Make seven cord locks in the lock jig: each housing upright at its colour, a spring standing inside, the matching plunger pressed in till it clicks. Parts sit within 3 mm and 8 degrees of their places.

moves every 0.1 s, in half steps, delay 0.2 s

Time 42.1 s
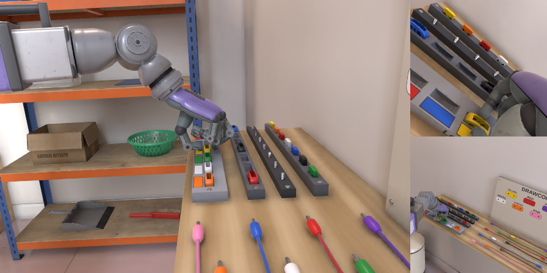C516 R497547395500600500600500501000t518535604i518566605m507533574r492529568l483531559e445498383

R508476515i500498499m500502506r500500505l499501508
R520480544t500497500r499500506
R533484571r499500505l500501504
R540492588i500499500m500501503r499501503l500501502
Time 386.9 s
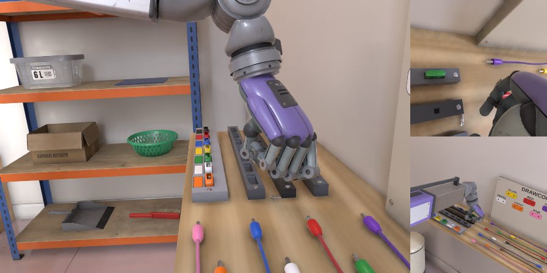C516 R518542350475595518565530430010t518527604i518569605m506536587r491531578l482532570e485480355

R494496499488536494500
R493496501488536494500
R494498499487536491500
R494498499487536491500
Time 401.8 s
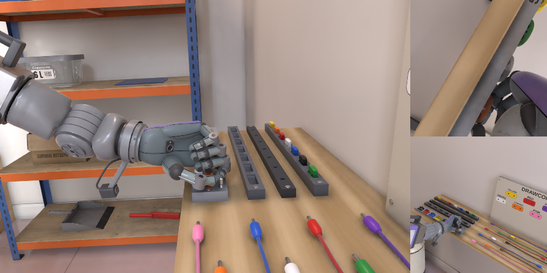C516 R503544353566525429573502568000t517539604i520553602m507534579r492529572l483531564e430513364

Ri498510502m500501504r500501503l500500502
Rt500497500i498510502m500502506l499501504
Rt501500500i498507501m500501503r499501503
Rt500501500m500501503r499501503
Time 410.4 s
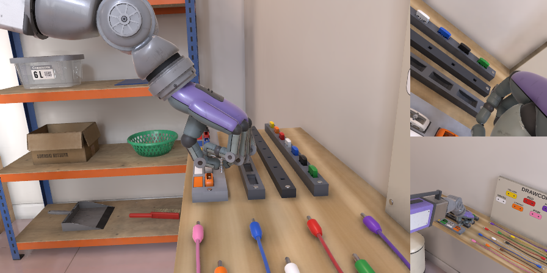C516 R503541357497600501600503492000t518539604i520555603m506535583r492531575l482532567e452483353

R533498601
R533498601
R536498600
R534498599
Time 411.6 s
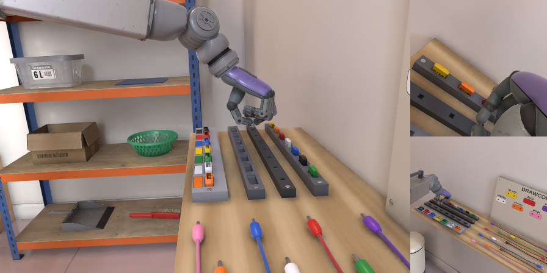C516 R523542415497600500600503492000t518539604i520555603m506535583r492531575l482532567e474485403

R500498500
hold
R498498499
R498502499
R498508499
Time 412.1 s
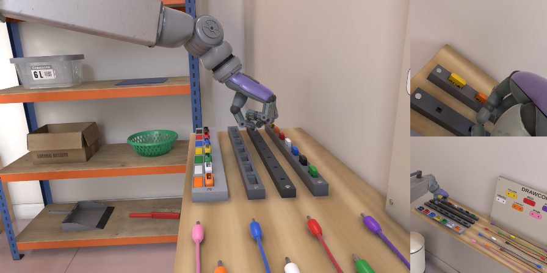C516 R524545420497600501600503492000t518539604i520555603m506535583r492531575l482532567e475487407

R499510497
hold
hold
R498498499
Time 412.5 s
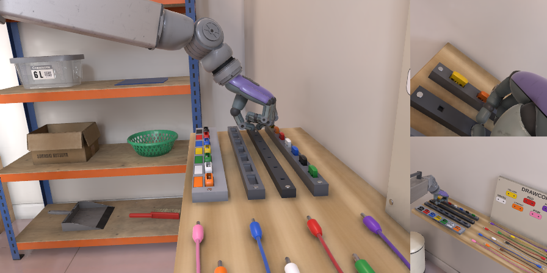C516 R524546420497600501600503493000t518539604i520555603m506535583r492531575l482532567e475489407

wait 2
R498502499
R498506499
R498508499
R498504499
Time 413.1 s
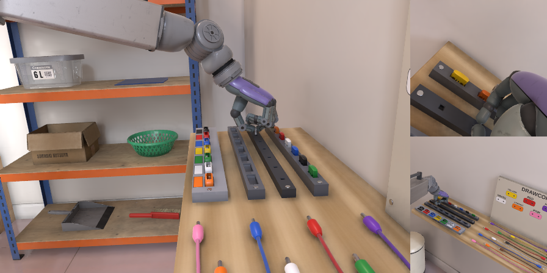C516 R524547420497600501600503493000t518539604i520555603m506535583r492531575l482532567e475489407

hold
R498498499
hold
hold
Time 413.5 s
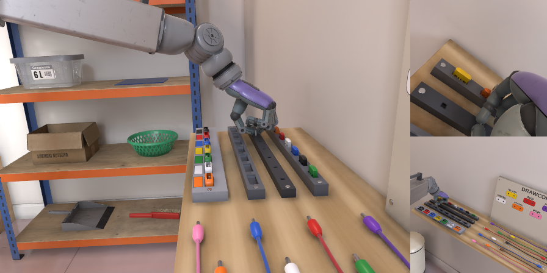C516 R524548420497600501600503493000t518539604i520555603m506535583r492531575l482532567e475490407

hold
Rt500500499r500500499
Rt500499500i500501500r500500499
Rr499500500
Rt500498500i500502500r499500500
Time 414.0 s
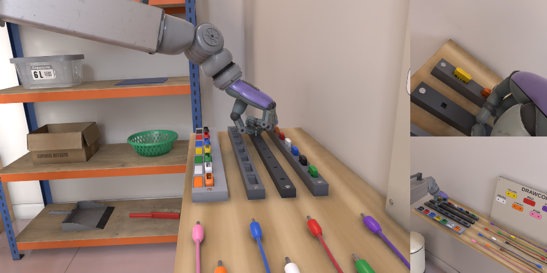C516 R524548420497600501600503493000t518538603i520555603m506535583r492531575l482532567e475490407

Rt500498500r500500499
Ri499504501m500501501r500500501l500500501
Ri499503501m500501502l500500502
Rm500501503r500500502
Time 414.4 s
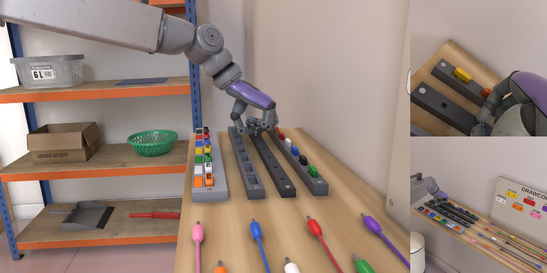C516 R524548420497600501600503493000t517536603i520557603m506535583r491531575l482532567e475490407

Rl500501502
R499494497l500501502
R499488497
R499482497
R499478493
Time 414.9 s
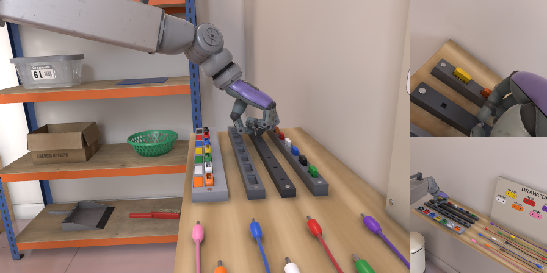C516 R524548420497600501600503493000t518536604i519560604m506536586r492531578l482532570e475490407

R497482492
R498488495
hold
hold
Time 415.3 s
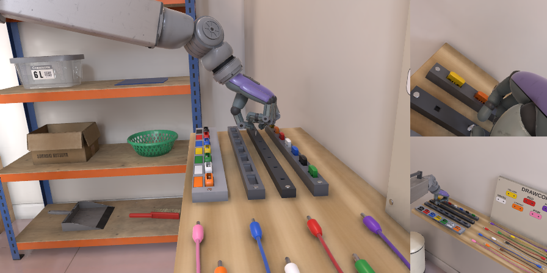C516 R524545419497600501600503493000t518536604i519560604m506536586r492531578l481532570e475487406

hold
R498498499502512510500t500501500i500499500
R498498499505522521500m500500499r500500498l501500499
R500498500507530526500m500500501r500501500l501500501
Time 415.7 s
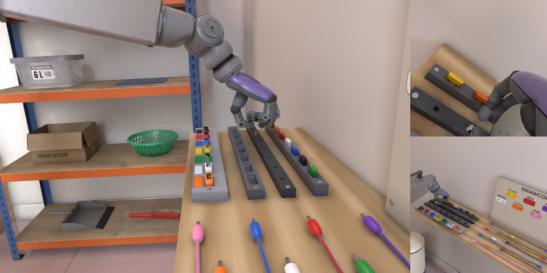C516 R524544419497600501600503492000t518536604i519560604m506536586r492531578l481532570e475487406

R500498500506530528500t500501500i500499499m500500499r500500499l501500499
R500498500504530527500i500499500m500500501r500500501l500500501
R500498500504530527500
R500498500504530527500
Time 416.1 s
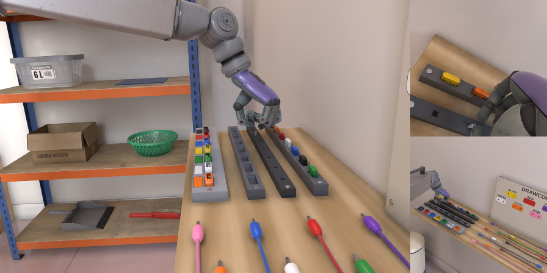C516 R524544419480598507594521474000t518537604i519559604m506536586r492531578l482532570e483485409

R500498500505528525500
R500500500504518518500
hold
hold
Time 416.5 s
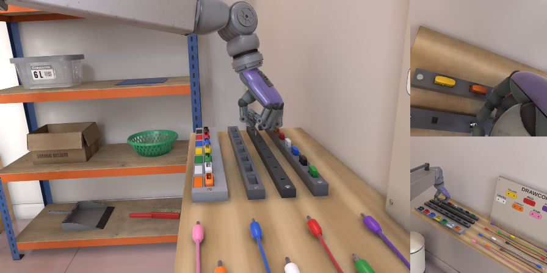C516 R524544420466593515582537457000t518537604i519558604m506536587r492531578l482532570e492483411

hold
R498502499
R498506499
R500508500
R498506499
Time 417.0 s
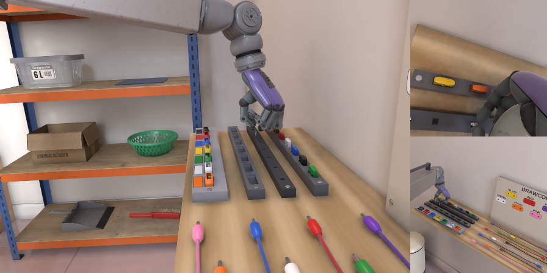C516 R524545420464592516581539456000t518537604i519558604m506536587r492531578l482532570e494483411

hold
hold
hold
R499496497
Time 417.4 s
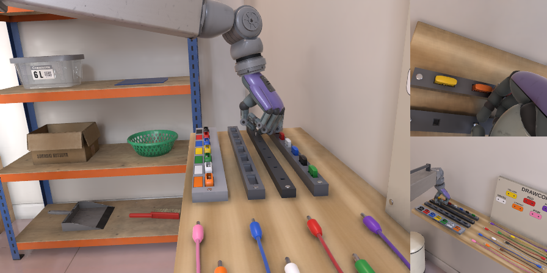C516 R524547420464592516581539456000t518537604i519558604m506536587r492531578l482532570e494484411

R499494497
R498496499
R498500499
hold
hold
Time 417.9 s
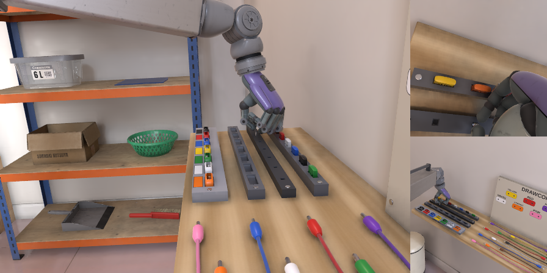C516 R524546420464592516581539456000t518537604i519558604m506536587r492531578l482532570e494484411

hold
R498494499
R498492499
R498496499
R498500499
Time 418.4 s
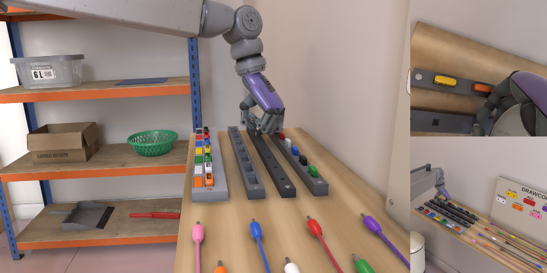C516 R524546420464592516581539456000t518537604i519558604m506536587r492531578l482532570e495484411

hold
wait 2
Rt500503500i501496499
Rt500504500i501495498
hold
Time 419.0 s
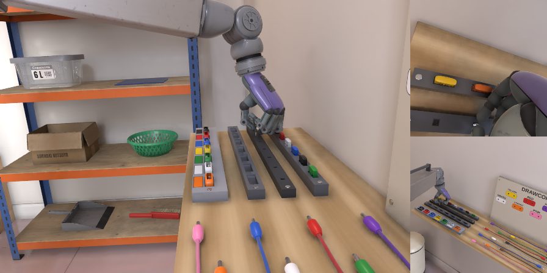C516 R524547420464592516581539456000t518537604i519558604m506536587r492531578l482532570e495484411

Rt500503500
hold
Rt500498499r500500499
Rt500498499m500500498r500500497l501500498
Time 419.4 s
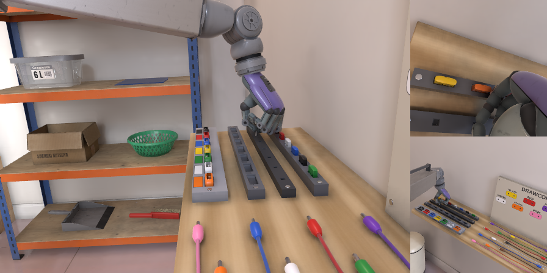C516 R524546420464592516581539456000t518541604i520554603m506536587r492531578l482532570e495484411

Rt500499499i500498499m500499497r500499496
Rm500499496r500499496l501500497
Rm500499497r500499497
Rt500501500
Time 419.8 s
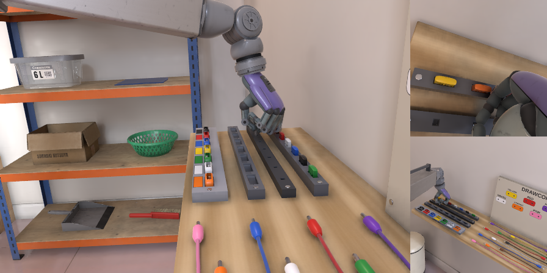C516 R524547420464592516581539456000t517539603i520553602m506535584r492531576l482532568e495484411

Rt500502499i500498499m500499498r500500498l501500499
Rm500499497r500500497l501499498
Rt500503499m500499496r500499496l501499497
Ri500498499m500499496r500499496
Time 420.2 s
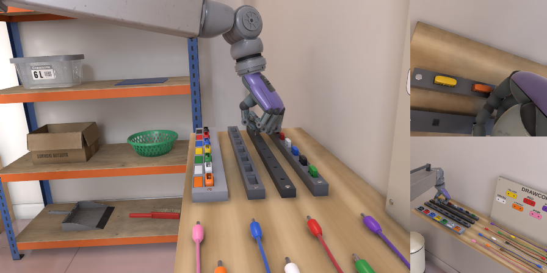C516 R524547420464592516581539456000t517539603i520552602m507534582r492530574l482532566e495484411

Rr500499496l501500498
Rm500500498
Rl501500499
R498494499
R498490499
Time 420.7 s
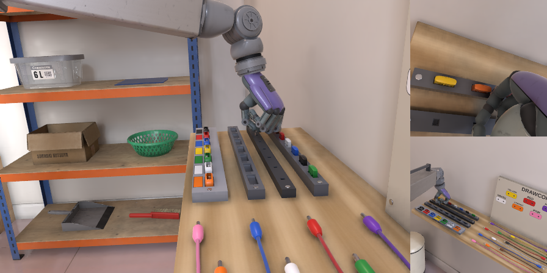C516 R524547420464592516581539456000t517540604i520552602m507534577r492529570l483531562e495484411

hold
hold
hold
R498494499
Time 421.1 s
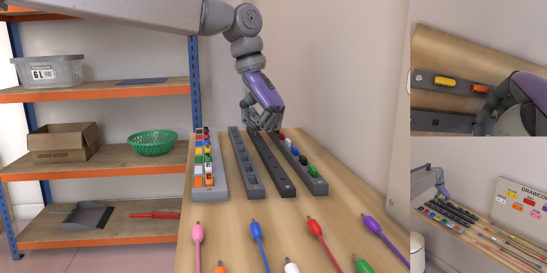C516 R524546420464592516581539456000t517540604i520552602m507534577r492529569l483531562e495483411

R498488499
R494482499
R483480498500498500500
R454478497500484500500
R426478495500470500500
